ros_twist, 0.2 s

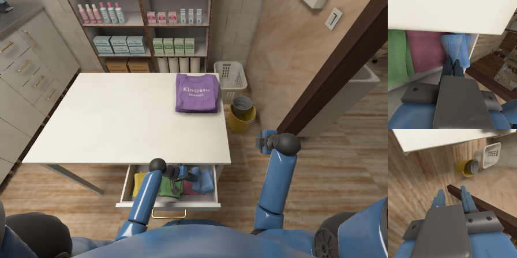R 486 -300 956, 56 0 -83, 83 0 56, 40. L 369 -3 775, 0 -70 -71, -1 -71 70, 9. Base. Head 0 55. Camera 102 0 1598, 57 0 -82, 0 -100 0

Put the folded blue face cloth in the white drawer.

right_twist: {linear: {x: 0.000, y: 0.000, z: 0.000}, angular: {x: 0.00, y: 0.00, z: 0.00}}
right_gripper: {position: 0.040}
left_twist: {linear: {x: 0.002, y: 0.075, z: -0.059}, angular: {x: 0.08, y: -0.01, z: 0.04}}
left_gripper: {position: 0.005}
cmd_vel: {linear: {x: 0.000, y: 0.000}, angular: {z: 0.00}}
head: {pan: 0.00, tilt: 0.00}
